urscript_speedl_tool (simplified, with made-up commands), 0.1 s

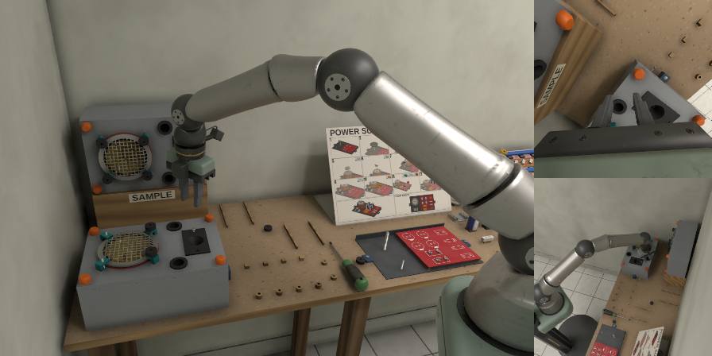R -166 483 838, -4 100 8, 84 8 -54, 32. Base. Camera 670, 2 45 89, 100 -4 0

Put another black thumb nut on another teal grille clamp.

speedl(in_tool([0.203, 0.097, 0.041, 0.01, 0.02, -0.64]), a=5)
rq_move(182)
set_base([0.000, 0.000, 0.00])
